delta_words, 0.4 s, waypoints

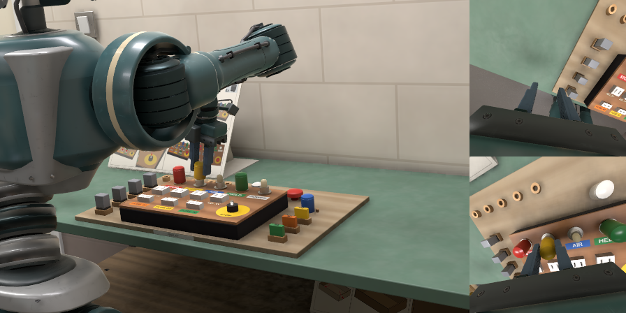R -119 432 1550, -15 98 12, 77 19 -61, 28. L -429 368 1621, 0 100 -1, 92 0 -39, 39. Base. Camera 530, -2 26 97, 100 9 0

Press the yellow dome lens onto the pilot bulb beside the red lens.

R left 3 down 5 away 2 tipaway 0 close 8 B500500500
